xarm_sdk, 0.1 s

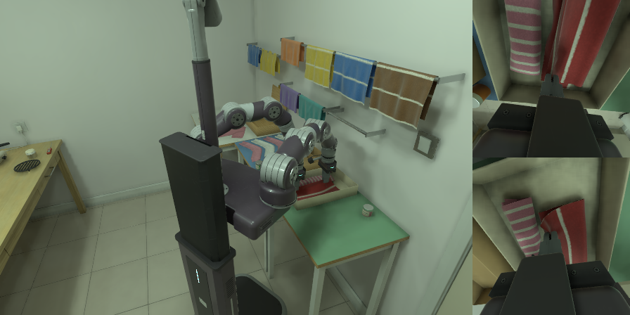R 600 -114 54, 2 -1 -100, -54 -84 0, 2. L 450 -24 49, 0 -1 -100, -54 -84 1, 3. Base. Camera -571 -633 927, 61 61 -50, 68 -73 -6
right.set_servo_cartesian([600.4, -113.7, 54.0, -179.8, -1.1, -32.7])
right.set_gripper_position(21)
left.set_servo_cartesian([450.3, -24.3, 48.8, 179.4, -0.2, -32.4])
left.set_gripper_position(24)
base.move(0.0, 0.0, 0.0)

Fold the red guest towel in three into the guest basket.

right.set_servo_cartesian([603.9, -109.2, 48.3, -179.7, -1.2, -32.6])
right.set_gripper_position(30)
left.set_servo_cartesian([452.5, -19.2, 43.4, 179.5, -0.2, -32.4])
left.set_gripper_position(30)
base.move(0.2, 0.1, 0.0)
